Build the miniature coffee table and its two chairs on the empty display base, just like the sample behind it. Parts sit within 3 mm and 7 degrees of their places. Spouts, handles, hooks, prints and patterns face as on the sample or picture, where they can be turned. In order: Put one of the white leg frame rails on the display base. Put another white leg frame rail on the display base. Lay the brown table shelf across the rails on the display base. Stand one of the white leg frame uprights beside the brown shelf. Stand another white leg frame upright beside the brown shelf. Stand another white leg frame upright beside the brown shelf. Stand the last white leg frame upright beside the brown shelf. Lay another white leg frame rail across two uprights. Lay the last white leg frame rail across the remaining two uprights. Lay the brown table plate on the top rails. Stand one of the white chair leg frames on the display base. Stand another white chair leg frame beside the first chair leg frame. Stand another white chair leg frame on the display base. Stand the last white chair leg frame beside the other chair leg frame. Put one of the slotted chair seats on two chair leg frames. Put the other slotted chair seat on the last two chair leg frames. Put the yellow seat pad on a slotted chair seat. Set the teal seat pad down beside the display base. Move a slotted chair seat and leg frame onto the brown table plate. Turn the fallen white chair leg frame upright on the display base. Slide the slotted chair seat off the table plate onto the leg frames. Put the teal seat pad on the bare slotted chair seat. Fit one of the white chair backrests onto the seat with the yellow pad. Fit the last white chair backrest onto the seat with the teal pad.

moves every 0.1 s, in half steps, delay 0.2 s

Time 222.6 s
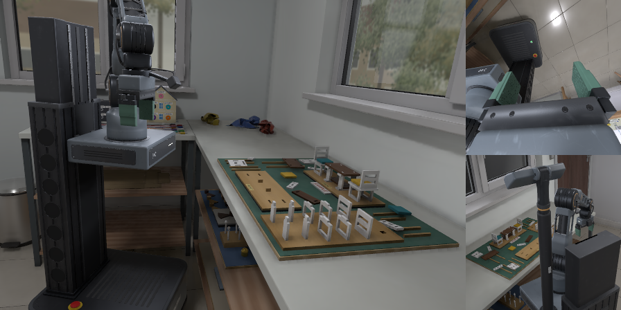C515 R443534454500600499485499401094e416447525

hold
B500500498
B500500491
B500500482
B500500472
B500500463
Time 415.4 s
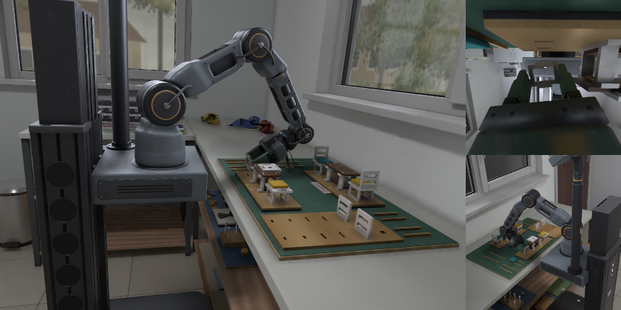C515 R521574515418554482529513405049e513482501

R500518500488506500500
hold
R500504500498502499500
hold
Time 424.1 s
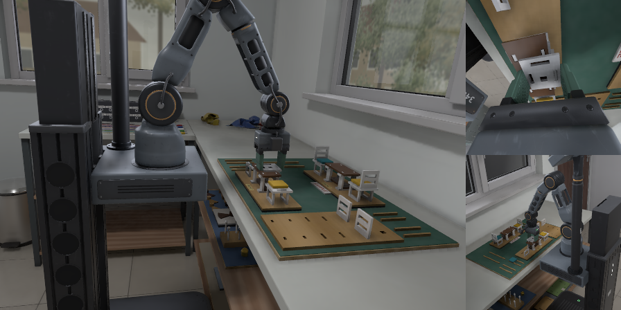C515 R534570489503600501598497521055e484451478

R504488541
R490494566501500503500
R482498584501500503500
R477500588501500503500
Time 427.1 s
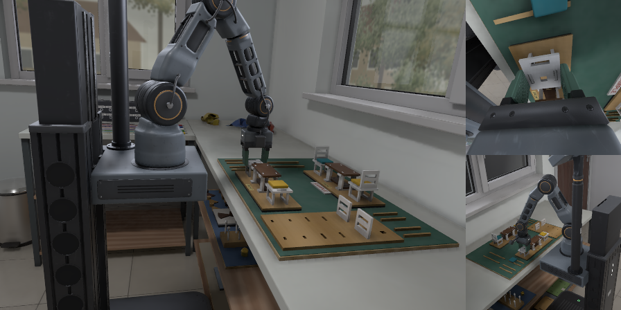C515 R524575516501600500598499521055e485454492

hold
R498506499500500500512
R500502500
R500500500
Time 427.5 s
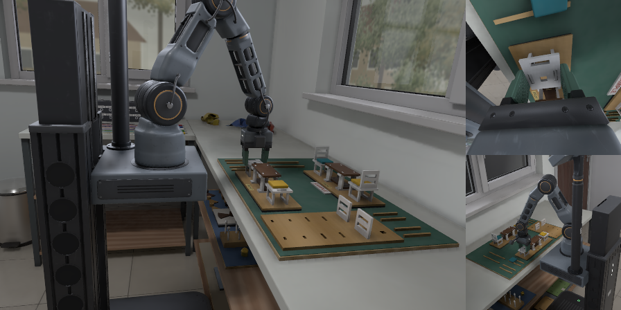C515 R524575516501600501598499521055e485454491

hold
hold
hold
R500500500
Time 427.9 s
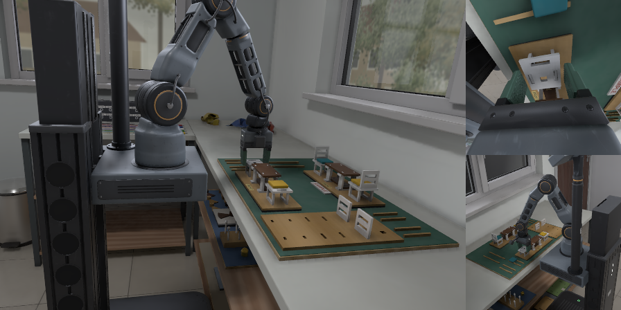C515 R524575516501600501598499521067e485454491

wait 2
R500484500
R502468497499500502460
R509460475499500502460
R519460451500500500460
R528470424
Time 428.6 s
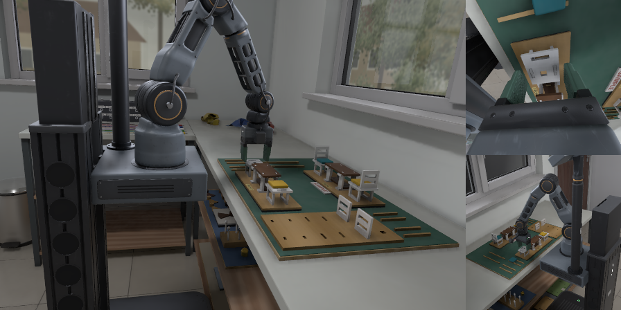C515 R525571515501600500598499521067e483453490

R535480407498500499460
R536494405497500501460
R532504417500500500460
R522514446500500500462
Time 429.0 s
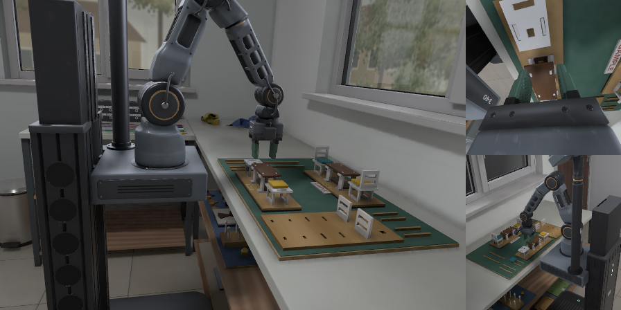C515 R531565499501600500598499521042e479450482

R512520475
R504514493
hold
hold
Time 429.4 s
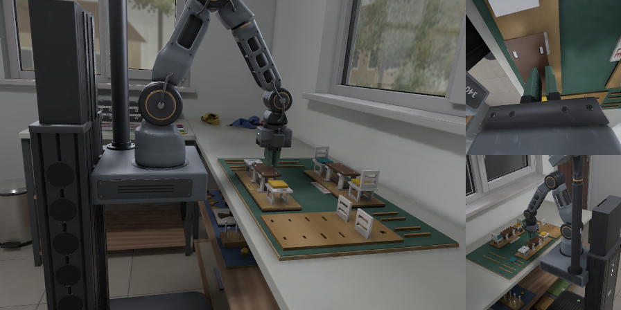C515 R535568489500600500598499521006e483451478

hold
R500508500
R500514500
R500514500
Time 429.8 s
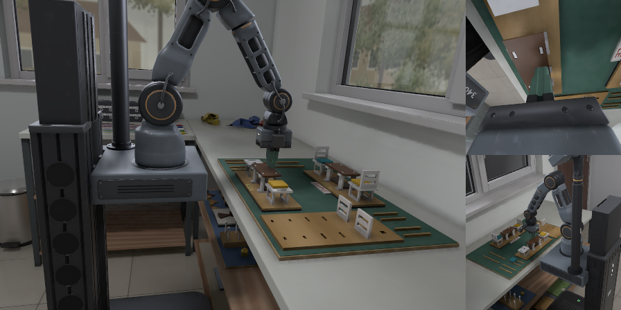C515 R535568489501600500598499521000e484451478

R500512500
R497510501
R496512500
R496518500
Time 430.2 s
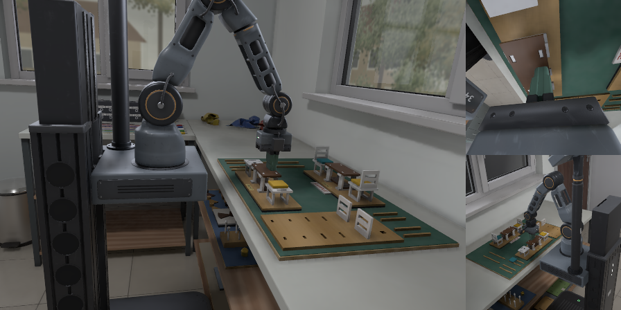C515 R535571489501600500598499521000e486452479

R496520500
R496522500
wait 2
R496514500
R497508501
